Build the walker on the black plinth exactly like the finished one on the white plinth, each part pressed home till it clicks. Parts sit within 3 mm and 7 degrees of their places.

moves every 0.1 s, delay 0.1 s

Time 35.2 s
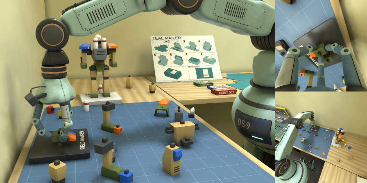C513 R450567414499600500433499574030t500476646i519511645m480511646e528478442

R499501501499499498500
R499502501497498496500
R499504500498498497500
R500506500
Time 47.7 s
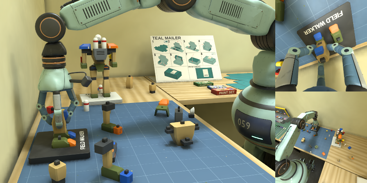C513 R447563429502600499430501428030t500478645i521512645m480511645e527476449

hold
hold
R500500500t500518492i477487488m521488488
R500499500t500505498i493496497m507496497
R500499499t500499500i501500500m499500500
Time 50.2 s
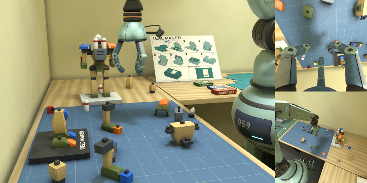C513 R501533477501600499458499409052t500466647i530517647m471517646e572419470

R524501556501491500500
R520501558501490500500
R516502559501490499500
R512505559501490499500
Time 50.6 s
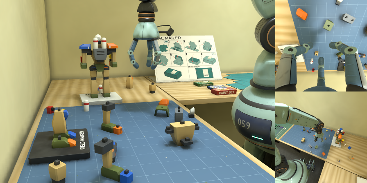C513 R512533502500600499472499404052t500466647i530517647m471517646e575418476

R509506560501490500500
R505506561501491500500
R501507561501491500500
R497508560501491500500
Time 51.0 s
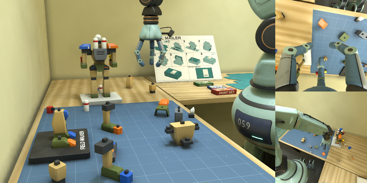C513 R516535527501600499486499401052t500466647i530517647m471517646e570422487

R494509561501491500500
R491510560501491500500
R488510559501491500500
R485511558501492500500
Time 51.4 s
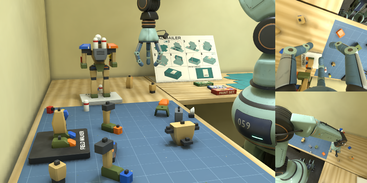C513 R513539553501600499500499400052t500466647i530517647m471517646e562431503

R482512558501492501500
R479512556501492501500
R477513555501492501500
R474515553501493501500
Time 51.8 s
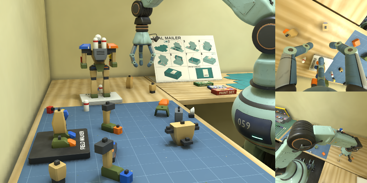C513 R506544578501600499513499401052t500466647i530517647m471517646e555447521

R473516550501494500500
R474517543501494500500
R477517534501495501500
R484515522
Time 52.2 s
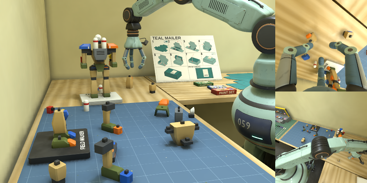C513 R495550599501600499522499402052t500466647i530517647m471517646e549474536

R491512511501499501500
R496506504
R498502501
hold
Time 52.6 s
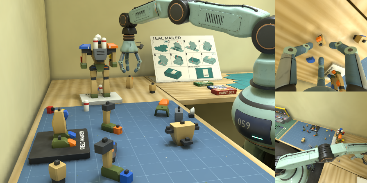C513 R492554603500600500524500403052t500466647i530517647m471517646e549483538

hold
R500506500
R499512501501500500500
R498519501502500499500
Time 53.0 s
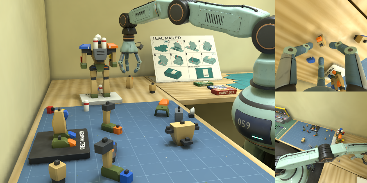C513 R491556603500600501524501403052t500466647i530517647m471517646e548484538

R498523500
R499526500
R500524501501499500500
R500521501
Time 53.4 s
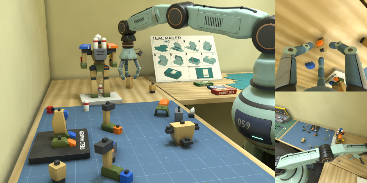C513 R491566604501600502524502403052t500466647i530517647m471517646e547489539

R500514500
R500507500
R500502500
hold
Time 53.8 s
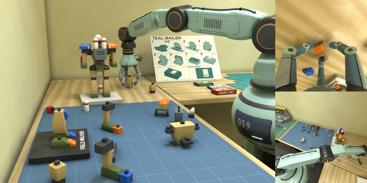C513 R491571604501600503525503403052t500466647i530517647m471517646e547491539

hold
Rt500505500i495497500m504498500
hold
Rt500505500i495497500m504498500
Rt500505500i495497500m504497500
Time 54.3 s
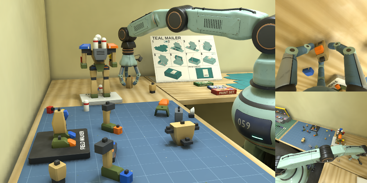C513 R491571604501600503525503403043t500471647i526514647m474515646e547491539

Rt500505500i495497500m504497500
Rt500505500i495497500
Rt500505500i494497499m504498500
Rt500502499i496498498m502499499
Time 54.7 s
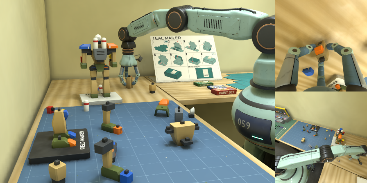C513 R491571604501600503525503403035t500476647i522512647m477513647e547491539

Rt500507497i490494495m509495496
Rt500512495i485491492m515491493
R500499500t500514494i483490491m517491492
R500494499
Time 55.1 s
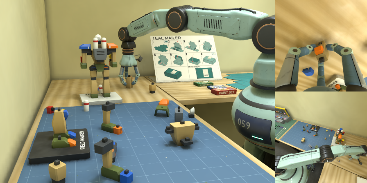C513 R491571604501600503525503403032t500477646i520512646m478512646e547490539

R501489496500501500500
R505484486500502500500
R509480475500504500500t500512495
R513478461500506500500
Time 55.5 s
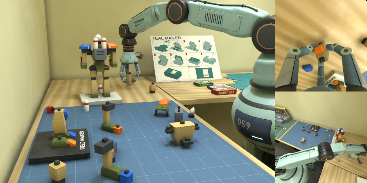C513 R493565598501600503521503402032t500477646i520512646m478512646e547476534

R515478451500506500500
R514480446499507499500
R512482445499508499500
R510483444499508499500
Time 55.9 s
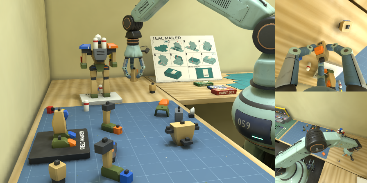C513 R499555572501600503509503400032t500477646i520512646m478512646e550451518

R508484443499508499500
R506485442499508499500
R504485442499508500500
R502486442499509500500
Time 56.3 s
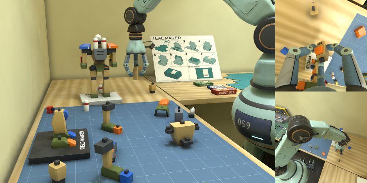C513 R501548547501600503497503400032t500477646i520512646m478512646e554436502

R500487441499509499500
R497488441499508499500
R495488441499508499500i484489492
R494489442499509499500
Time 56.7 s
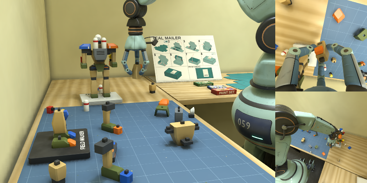C513 R500543524502600503486503401032t500477646i520512646m478512646e559428487

R492489442499509500500
R489490442499509500500
R488491441499509500500
R486492442499509500500
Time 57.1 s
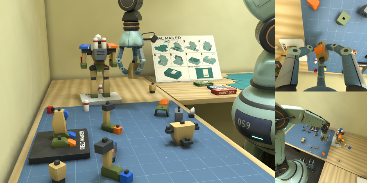C513 R496539498502600503472503404032t500477646i521512646m479512646e562425476

R484493443499508500500
R481494443499508499500
R480496444499509500500
R478497445499509500500
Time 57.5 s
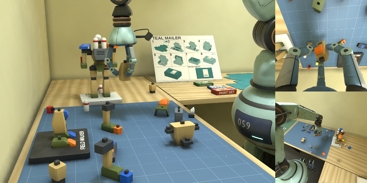C513 R486536471503600502458503409032t500477646i521512646m479512646e559427468

R477498445499509500500
R474500446499508500500
R473502448499508500500
R471504449499508500500
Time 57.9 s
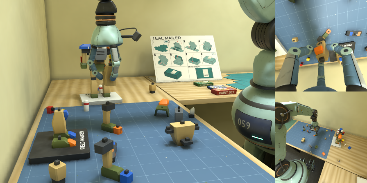C513 R476536450504600502448503415032t500477646i521511646m479512646e551435460

R469506450499508501500
R468511452499508501500
R466515453499508500500
R466521457500507500500
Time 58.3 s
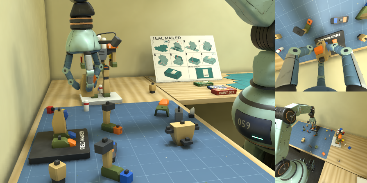C513 R460541426504600501437504423032t500477646i521511646m479512646e539451450

R468528462500507501500
R474533472499505501500
R482533483499503501500
R490527493
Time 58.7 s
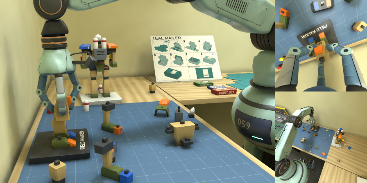C513 R451553416504600501432504427032t500477646i521511646m479512646e529475443

R496517498
R499509499
hold
hold
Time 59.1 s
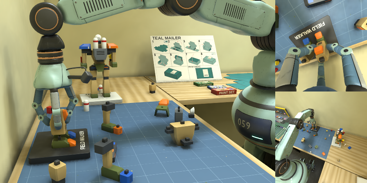C513 R450558415503600501432503427032t500477646i521511646m479512646e528479443

hold
R500501501500500499500
R499502501
R499504500501500499500
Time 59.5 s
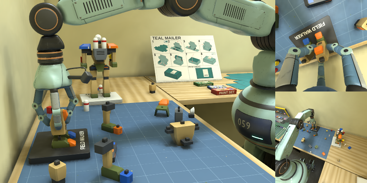C513 R449559415504600501432503427032t500477646i521511646m479512646e528480443

R500506500
R500507500
R500505500
R500503500
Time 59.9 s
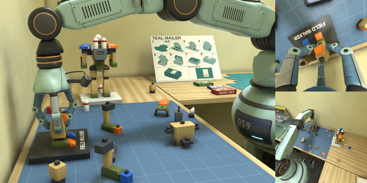C513 R449561415505600501432504427032t500477646i521511646m479512646e527483442

hold
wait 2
R500501500t500520490i476485486m523487488
R500504500t500525486i469482479m529483481
R500506500t500526486m530483481
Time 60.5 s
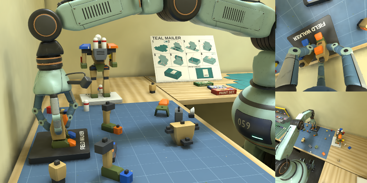C513 R449562415505600501432504427031t500477646i521511646m479512646e527483442

R500506500i468481479
R500507500
R500509500
R500511500
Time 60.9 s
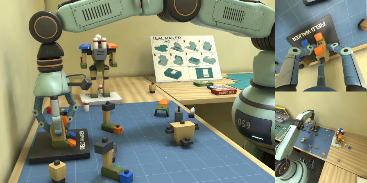C513 R449563415504600501432504427030t500478645i521512646m480512645e527483442

R500513500
R500516500
R500517500
R499501500
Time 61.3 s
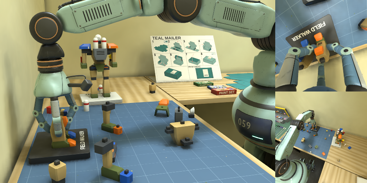C513 R449563415504600501432503427030t500478645i521511646m480512645e527484442

hold
Rt500524487i468482478m529483481
hold
hold
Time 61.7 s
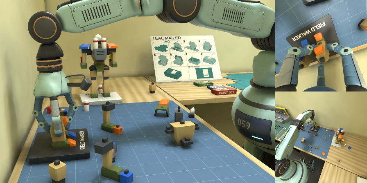C513 R449563415505600501432504427030t500478645i521511646m480512645e527484442

hold
R500501500t500514494i480489491m517490492
R500500500t500501500i498499500m502499500
R500499500t500498500i501501500m499501500
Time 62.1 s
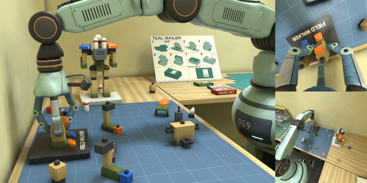C513 R449563415505600501432504427032t500477646i521512647m479512646e527483442

Rt500496500i503502500m497502500
R500499500t500492500i507504500m493504500
R500498500t500491500i508505499m492505500
R500493500i506504500m494503501
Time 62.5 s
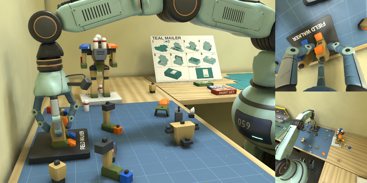C513 R449562415505600502432504427049t500468646i529516646m472516646e527483442

R500486501i502502500
R501476502
R504469505
R513468515500502500500
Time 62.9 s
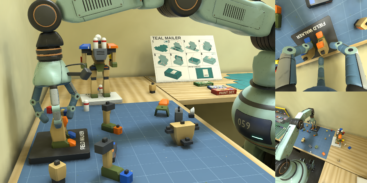C513 R450553416505600501432504427053t500466646i530517647m470517647e529477443

R523471526500504500500
R530476537500506500500
R533482544500506500500
R534488548500506500500
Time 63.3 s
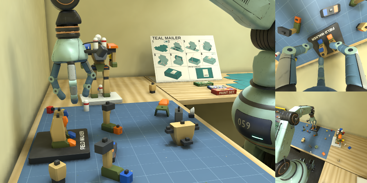C513 R464541434503600500426503433053t500466646i530517647m470517647e539450451

R534492549501507500500
R532495550501507499500
R531497551501507499500
R530499553501507500500
